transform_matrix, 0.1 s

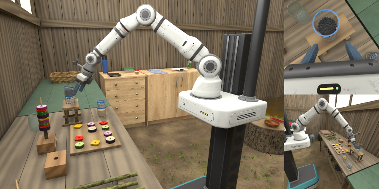R 657 -425 188, 41 -29 -87, -58 -81 0, 72. Base. Camera 798 739 483, -42 -86 -27, -90 44 0
matrix: 0.705 -0.581 0.408 0.657 -0.503 -0.814 -0.289 -0.425 0.500 -0.001 -0.866 0.188; gripper: 0.072
base: 0.000 0.000 0.000

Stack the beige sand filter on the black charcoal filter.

matrix: 0.689 -0.602 0.405 0.614 -0.518 -0.799 -0.306 -0.414 0.507 0.001 -0.862 0.171; gripper: 0.082
